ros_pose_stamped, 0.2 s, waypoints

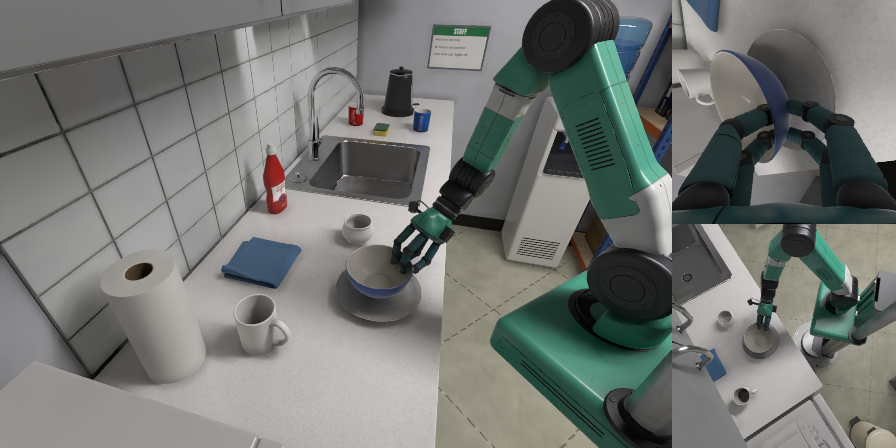R 398 200 978, 2 65 -76, -1 -76 -65, 0, tips 18 -5 146, 18 8 144, -18 8 144, -18 -5 146. Camera -67 624 1520, 72 -39 -57, -48 -88 0
pose: {position: {x: 0.3982, y: 0.1997, z: 0.9776}, orientation: {x: -0.937, y: 0.007, z: -0.007, w: 0.348}}
gripper: {position: 0.0000}
thumb: {thumb_x: 0.0181, thumb_y: -0.0051, thumb_z: 0.1460}
index: {index_x: 0.0184, index_y: 0.0084, index_z: 0.1440}
middle: {middle_x: -0.0184, middle_y: 0.0082, middle_z: 0.1438}
ring: {ring_x: -0.0184, ring_y: -0.0054, ring_z: 0.1459}

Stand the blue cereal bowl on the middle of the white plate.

pose: {position: {x: 0.3986, y: 0.1992, z: 0.9633}, orientation: {x: -0.937, y: 0.006, z: -0.010, w: 0.350}}
thumb: {thumb_x: 0.0191, thumb_y: 0.0188, thumb_z: 0.1300}
index: {index_x: 0.0184, index_y: -0.0196, index_z: 0.1280}
middle: {middle_x: -0.0184, middle_y: -0.0192, middle_z: 0.1284}
ring: {ring_x: -0.0184, ring_y: 0.0277, ring_z: 0.1219}
